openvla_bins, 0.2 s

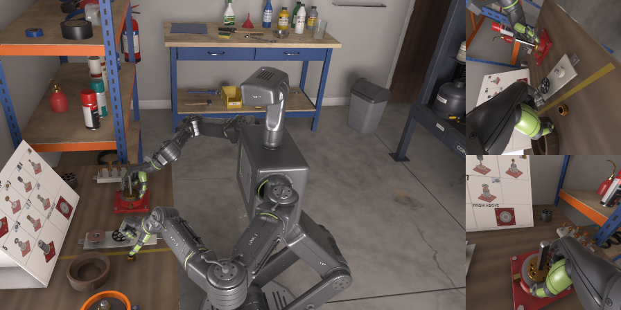R -388 139 1482, -30 95 13, -88 -32 36, 47, tips 15 4 124, 15 89 126, 6 44 74, -10 40 66, -22 39 60. L -326 288 1231, -52 81 26, 41 51 -75, 24, tips 15 -20 124, 15 -74 126, 7 -43 74, -10 -40 66, -21 -39 59. Base. Camera 992, 6 -84 -54

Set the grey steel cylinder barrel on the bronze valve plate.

130 110 116 128 128 128 126 128 128 128 128 128 128 128 128 128 128 128 128 128 128 128 128 128 128 128 128 128 63 128 128 128 128 128 128 128 128 128 128 128 128 128 128 128 128 128 128
